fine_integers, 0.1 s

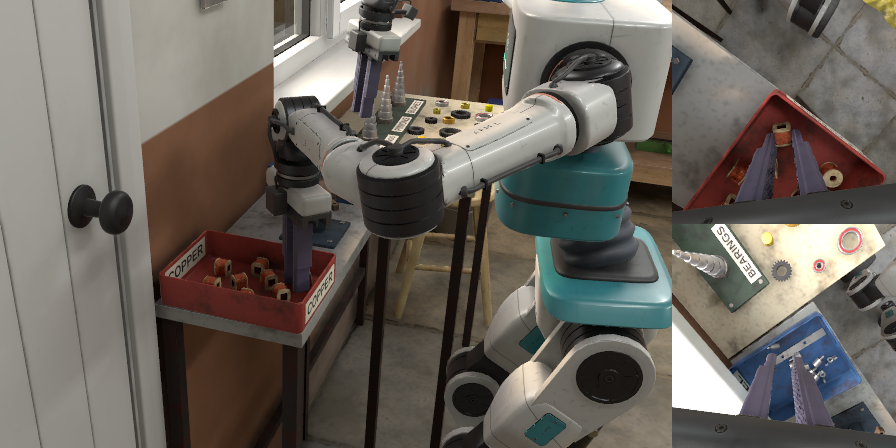R 406 -270 150, 10 -1 -99, -62 78 -7, 22. L 430 212 23, 0 0 -100, -62 79 0, 21. Base. Camera 211 1196 619, 14 -88 -44, -98 -18 4
40562,-27013,15033,-10017,28808,-680,2171,42963,21174,2299,-10234,29699,27,2062,0,0,0

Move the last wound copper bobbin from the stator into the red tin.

40559,-27015,15034,-10017,28808,-679,2171,42955,21179,2310,-10237,29704,30,3562,7,-13,-2
